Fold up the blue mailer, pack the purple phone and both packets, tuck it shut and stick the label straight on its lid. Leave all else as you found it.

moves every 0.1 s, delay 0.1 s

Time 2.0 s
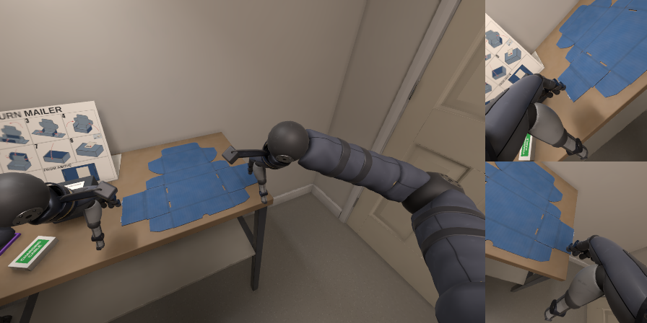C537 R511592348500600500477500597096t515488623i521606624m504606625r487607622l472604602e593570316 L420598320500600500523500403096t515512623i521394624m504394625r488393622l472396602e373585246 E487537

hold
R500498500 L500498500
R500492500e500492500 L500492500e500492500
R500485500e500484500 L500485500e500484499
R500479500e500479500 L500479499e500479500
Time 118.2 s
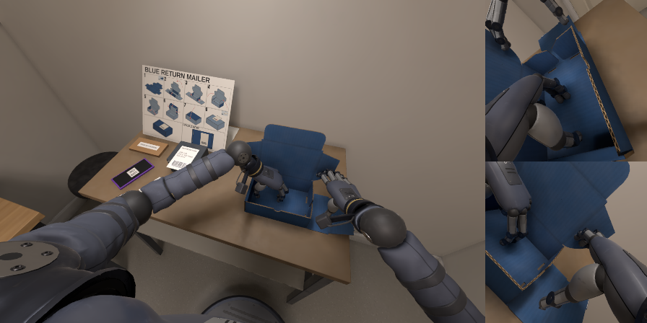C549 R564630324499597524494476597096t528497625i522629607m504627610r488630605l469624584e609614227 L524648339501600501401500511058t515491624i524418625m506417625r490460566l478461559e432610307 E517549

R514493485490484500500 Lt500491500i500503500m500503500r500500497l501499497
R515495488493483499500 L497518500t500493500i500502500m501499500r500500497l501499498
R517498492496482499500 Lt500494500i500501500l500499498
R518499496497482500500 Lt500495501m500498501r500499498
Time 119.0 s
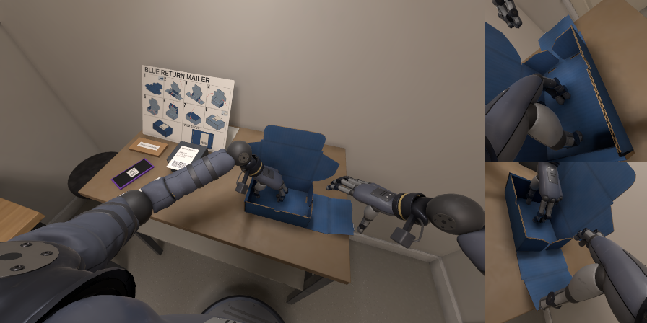C548 R578626314494599509445489583096t528497625i522629607m504627610r488630605l469624584e628591221 L524648339500600501401500511057t516491624i524418625m506420625r490459561l479460556e432610308 E517549

R512499503501481503500 Lr500500502
R509499504501482503500
R507498505502482504500
R507498505502482504500 Ll500501501
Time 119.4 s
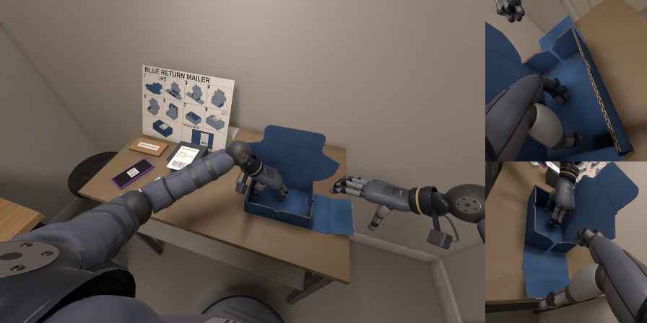C549 R582625314487599509424485563096t528497625i522629607m504627610r488630605l469624584e630588222 L524648339501600501401501511057t516491624i524418625m506420625r490459563l479460557e432610307 E517549

R508499506502482504500 Lr500500501
R507499506502482504500
R507498506502482504500
R507499506502484504500
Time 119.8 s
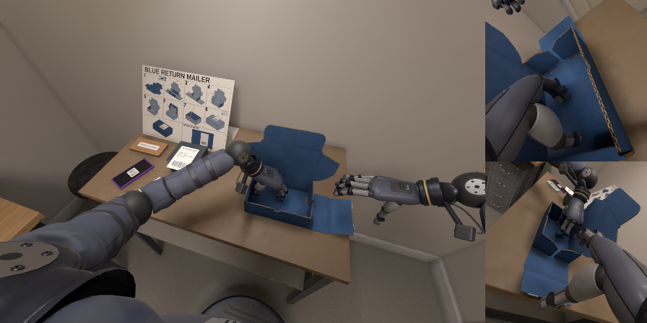C549 R585624316478597508411477539096t528497625i522629607m504627610r488630605l469624584e628591228 L524648339501600501401501511057t516491624i524418625m506420625r490459564l478461558e432610307 E517549

R504500504501490502500
hold
hold
hold
hold
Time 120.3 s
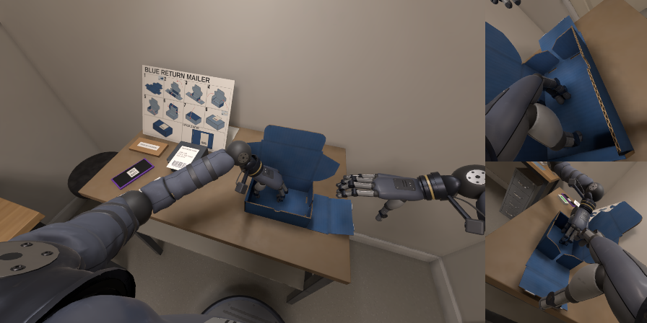C549 R586623316475597507407474527096t528497625i522629607m504627610r488630605l469624584e626592233 L524648339501600501401501511057t516491624i524418625m506420625r490459564l478461558e432610307 E517549

Rt498499500i500497503m500499501r500499501
Rt494497500i501490510m501494506r499481508l500494507
Rt493493499i502484514m502489510r500433502l504462522
Rt492492498i502481513m502487511r502419476l508427509
Rt492494498i501488507m501486509r503438453l509425472
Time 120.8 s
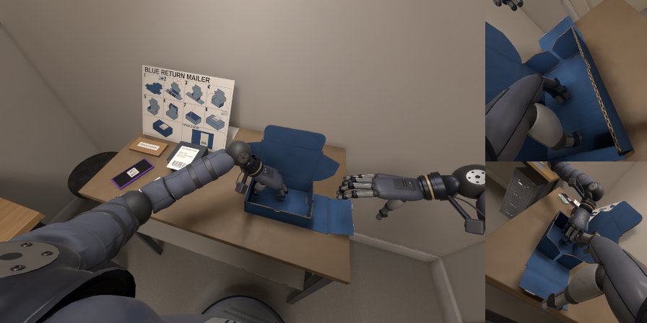C549 R586623316475597507407474528096t523494625i523621616m505621616r487603614l470613596e626592233 L524648339501600501401501511057t516491624i524418625m506420625r490459564l478461558e432610307 E517549

Ri500491504l505455456
Rm500494503l502488467
R501502503r500498496l500500488
Rt500504501i500495501m500494500r500499498l501501496
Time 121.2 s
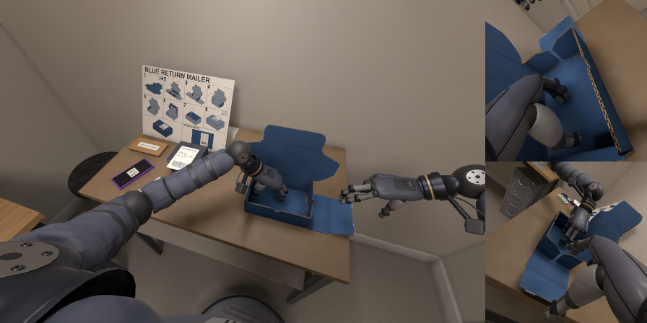C549 R586623316475597507407474528096t515488623i523607624m506608625r490541568l478538564e626592233 L524648339501600501401501511057t516491624i524418625m506420625r490459564l478461558e432610307 E517549

R501504503500500501500t500512501i500488501m500487500
R502506503t500511501i500487501m500488500
R502508503500500501500t500513500i500488500m500487500
R502508503t500512500i500488500m500488500
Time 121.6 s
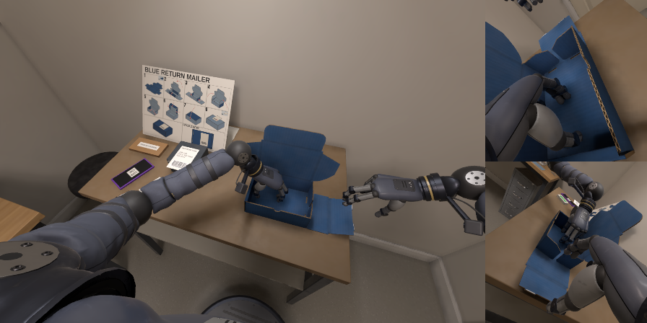C549 R586624316474596507408473528082t515498624i523595625m506596625r490540566l479539560e626592233 L524648339501600501401501511057t516491624i524418625m506420625r490459564l478461558e432610307 E517549

R502507503500500501500t500512500i500489500m500488500
R502507504t500513500i500488500m500488500
R502508504500500501500t500512500i500488500m500488500
R502508503t500510500i500488500m500488500
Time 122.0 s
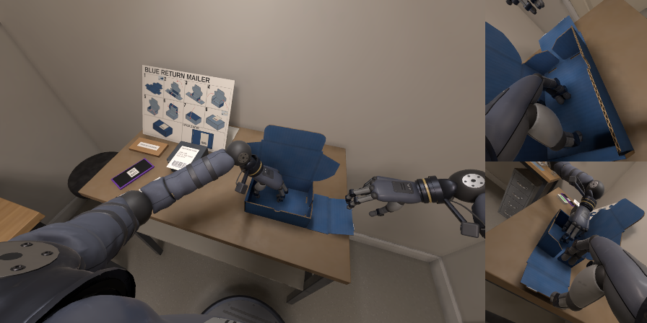C549 R587627317473596508408472528053t515512624i523580626m506581625r490540566l479539560e625594233 L524648339501600501401501511057t516491624i524418625m506420625r490459564l478461558e432610307 E517549

R502507503500500501500t500509500i500495500m500493500
R502507503t500502500i500495500m500495500
R502507503500500501500t500503500m500497500
R502508503500500501500m500499500
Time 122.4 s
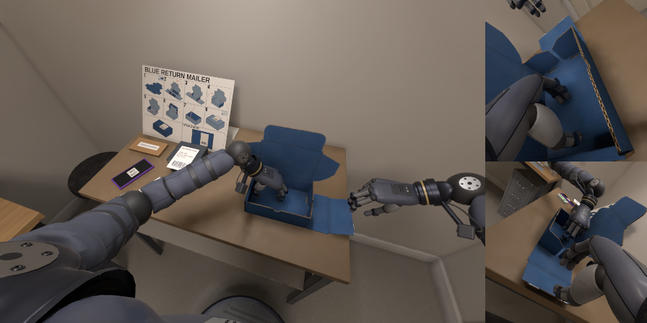C549 R587629317472596508408471527032t515523624i523570626m506570625r490540566l479539560e625595233 L524648339501600501401501511057t516491624i524418625m506420625r490459564l478461558e432610307 E517549

R502508504500500501500t501513497i500494498m500494498r500501498l500500498
R502507504500500501500t500503500i500498500m500499500r500501500l500500499
R502507503500499501500t501510498i500495499m500495499r500500498l500500498
R502508503500499501500t500496501i500503501m500502501r500500501l500500501
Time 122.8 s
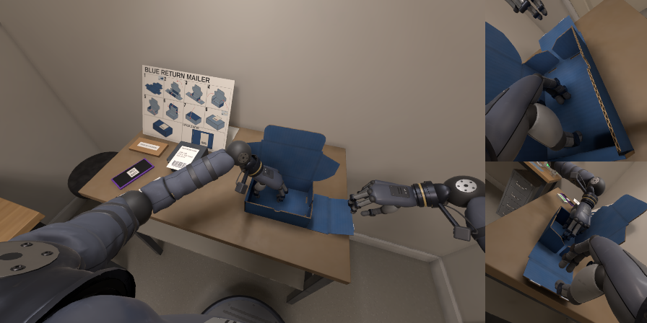C549 R588632318470595509409469527019t515531623i523564625m506565624r490540565l479539559e624596233 L524648339501600501401501511057t516491624i524418625m506420625r490459564l478461558e432610307 E517549

R502508503500500501500
R502507503500500501500
R502507503500500501500
R502507503500500501500
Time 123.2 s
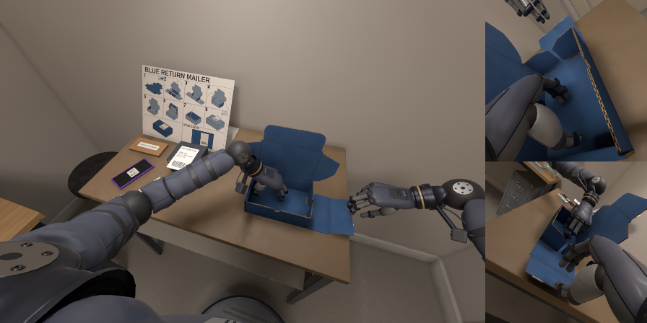C549 R588635318469595509409468526024t515528624i523567625m506567625r490540566l478539560e623597233 L524648339501600501401501511057t516491624i524418625m506420625r490459564l478461558e432610307 E517549

R502507503500500501500
R502507503500500501500
hold
hold
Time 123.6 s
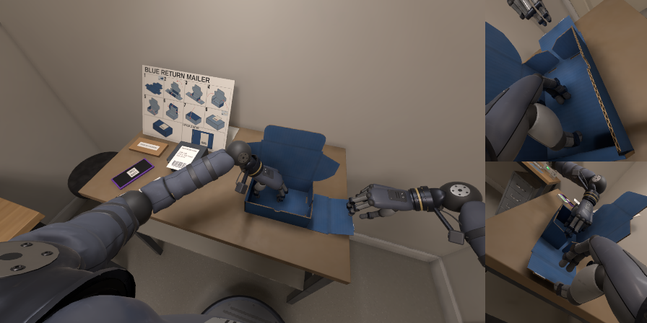C549 R589637318467594509410466526025t515527624i523567626m506567625r490540566l478539560e622598234 L524648339501600501401501511057t516491624i524418625m506420625r490459564l478461558e432610307 E517549

hold
R498510503
R496519504
R495521504
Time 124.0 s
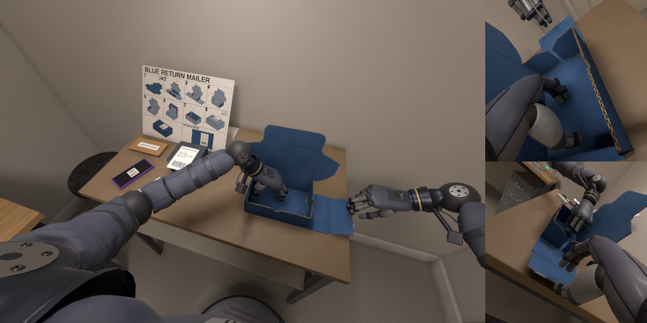C549 R589639318467594509410466526025t515527624i523567626m506567625r490540566l478539560e622599234 L524648339501600501401501511057t516491624i524418625m506420625r490459564l478461558e432610307 E517549

R496519504
R498513503
hold
hold
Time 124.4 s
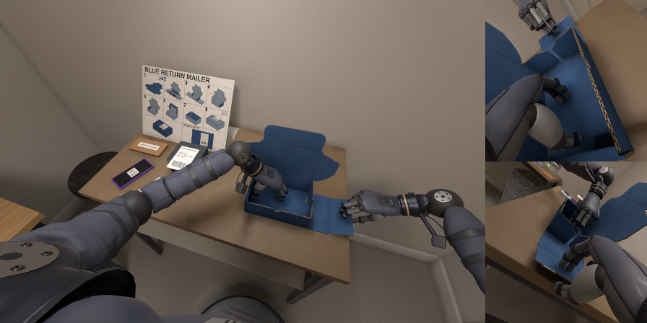C549 R587646319467594509410466526025t515527624i523567626m506567625r490540566l478539560e619602235 L524648339501600501401501511057t516491624i524418625m506420625r490459564l478461558e432610307 E517549

hold
hold
R494500505t500504500i500495500m500496500
R488498506499500499500
R486494506498500496500t500504500i500494500m500495500e503495504
